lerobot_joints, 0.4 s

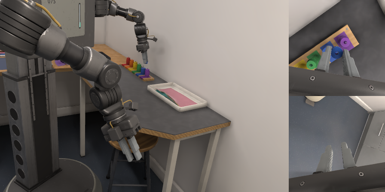R joints 93 24 -123 101 -45 -33 64, 608 -178 90, 52 5 -85, 84 10 53, 21. L joints 96 131 -106 106 -65 -4 78, 122 701 117, 26 7 -96, 25 -97 0, 25. Torso joints 742. Base. Camera 918 -718 563, -44 81 -40, 85 51 10
{"right_j1.pos": 92.5, "right_j2.pos": 24.3, "right_j3.pos": -122.7, "right_j4.pos": 101.1, "right_j5.pos": -45.5, "right_j6.pos": -32.9, "right_j7.pos": 64.5, "right_grip.pos": 19, "left_j1.pos": 96.4, "left_j2.pos": 130.6, "left_j3.pos": -106.0, "left_j4.pos": 105.7, "left_j5.pos": -65.1, "left_j6.pos": -4.0, "left_j7.pos": 78.0, "left_grip.pos": 23, "t1.pos": 742.3, "forward.pos": 0.0, "left.pos": 0.0, "turn_left.pos": 0.0}

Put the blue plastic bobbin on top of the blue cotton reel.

{"right_j1.pos": 92.9, "right_j2.pos": 24.4, "right_j3.pos": -122.6, "right_j4.pos": 101.3, "right_j5.pos": -45.8, "right_j6.pos": -32.7, "right_j7.pos": 64.7, "right_grip.pos": 19, "left_j1.pos": 95.6, "left_j2.pos": 132.1, "left_j3.pos": -104.9, "left_j4.pos": 102.3, "left_j5.pos": -65.5, "left_j6.pos": -1.8, "left_j7.pos": 73.8, "left_grip.pos": 14, "t1.pos": 739.2, "forward.pos": 0.0, "left.pos": 0.0, "turn_left.pos": 0.0}
